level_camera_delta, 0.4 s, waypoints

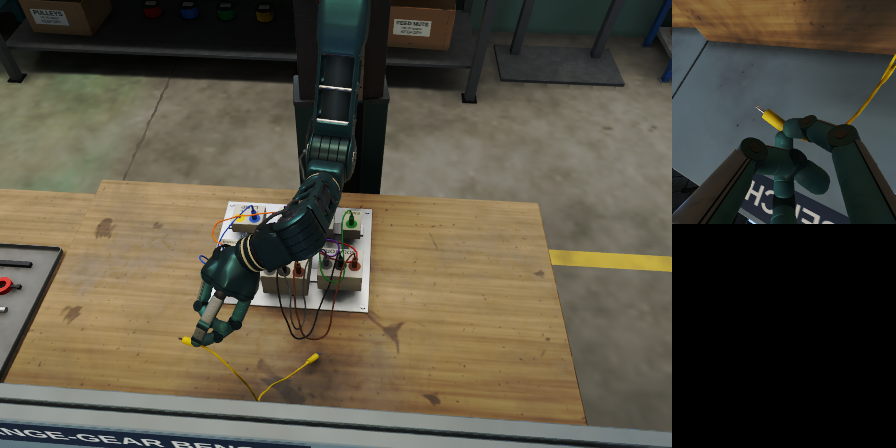R -221 780 404, -49 63 -60, 76 -4 -65, 14, tips 0 30 107, 7 4 150, -7 4 150. Base. Camera 1866, 0 77 63, 100 0 0

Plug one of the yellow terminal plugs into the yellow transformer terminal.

R460420480443539479487t500500500i493496496m505498498 B500500500
